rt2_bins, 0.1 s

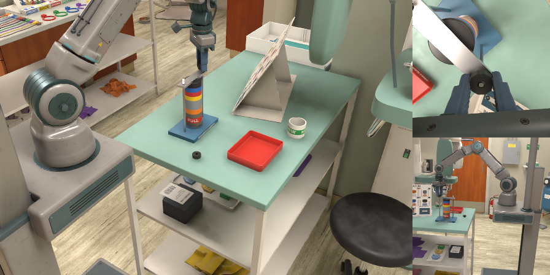R 628 -42 223, 0 0 -100, 58 81 0, 27. Base. Camera -455 -750 820, 69 44 -57, 54 -84 0

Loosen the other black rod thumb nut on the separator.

0 128 128 128 128 128 128 213 128 128 128
